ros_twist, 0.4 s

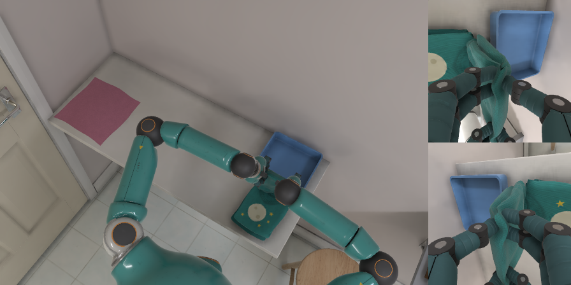R 532 -60 984, 50 8 -86, -87 1 -50, 1, tips 0 -8 142, 12 10 145, -12 10 145. L 532 42 985, 49 -10 -86, 87 0 50, 2, tips 0 10 143, 12 -9 145, -12 -10 145. Base. Camera -110 -183 2280, 43 28 -86, 56 -83 1

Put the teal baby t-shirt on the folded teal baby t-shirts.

right_twist: {linear: {x: -0.067, y: 0.001, z: -0.023}, angular: {x: 0.00, y: 0.00, z: 0.00}}
right_gripper: {position: 0.000}
right_thumb: {thumb_x: 0.000, thumb_y: 0.000, thumb_z: 0.000}
right_index: {index_x: 0.000, index_y: 0.000, index_z: 0.000}
right_middle: {middle_x: 0.000, middle_y: 0.000, middle_z: 0.000}
left_twist: {linear: {x: -0.068, y: 0.002, z: -0.024}, angular: {x: 0.02, y: 0.01, z: 0.00}}
left_gripper: {position: 0.000}
left_thumb: {thumb_x: 0.000, thumb_y: 0.000, thumb_z: 0.000}
left_index: {index_x: 0.000, index_y: 0.000, index_z: 0.000}
left_middle: {middle_x: 0.000, middle_y: 0.000, middle_z: 0.000}
cmd_vel: {linear: {x: 0.000, y: 0.000}, angular: {z: 0.000}}
